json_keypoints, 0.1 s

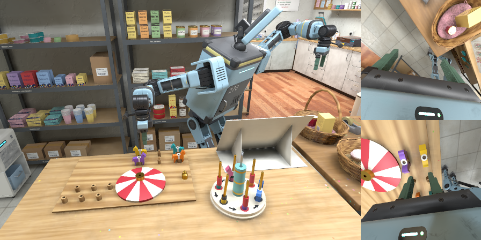R -35 -628 128, 0 0 -100, -76 65 1, 37. L 422 418 380, 0 0 -100, 0 -100 0, 110. Base. Camera 808 -1224 727, -63 64 -44, 72 69 -2
{"right": {"points": [-34.8, -628.9, 248.4, -13.3, -646.9, 128.3, -56.9, -609.7, 128.6]}, "left": {"points": [421.5, 418.1, 499.7, 421.5, 352.9, 379.8, 421.5, 482.9, 379.6]}, "base": [0.0, 0.0, 0.000]}

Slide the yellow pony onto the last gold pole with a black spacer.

{"right": {"points": [-63.3, -638.8, 226.4, -42.3, -657.2, 106.2, -85.9, -620.0, 106.6]}, "left": {"points": [421.7, 417.9, 499.7, 421.7, 352.8, 379.8, 421.6, 482.8, 379.6]}}
